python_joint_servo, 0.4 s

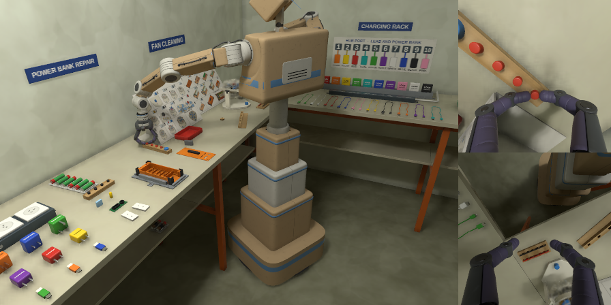R joints 114 43 -115 128 -73 8 83, 310 -278 1048, 0 0 -100, 1 100 0, 52, tips 0 -35 146, 0 34 147. L joints 76 59 -122 43 -51 24 -25, 332 640 867, 0 1 -100, 35 94 1, 12, tips 0 15 130, 0 -14 131. Torso joints 612. Base. Camera -1205 1113 1587, 75 -48 -46, -56 -83 -4
right.servo_j([1.991, 0.752, -2.012, 2.242, -1.272, 0.142, 1.454])
right.gripper.move(0.052)
right.move_thumb(0.000, -0.035, 0.146)
right.move_index(0.000, 0.034, 0.147)
left.servo_j([1.326, 1.028, -2.134, 0.754, -0.884, 0.426, -0.433])
left.gripper.move(0.012)
left.move_thumb(0.000, 0.015, 0.130)
left.move_index(0.000, -0.014, 0.131)
torso.move(0.612)
base.move(0.000, 0.000, 0.000)

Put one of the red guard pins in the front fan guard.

right.move_thumb(0.000, -0.034, 0.146)
left.servo_j([1.315, 1.024, -2.133, 0.748, -0.877, 0.428, -0.430])
left.gripper.move(0.000)
left.move_thumb(0.000, 0.012, 0.128)
left.move_index(0.000, -0.009, 0.127)
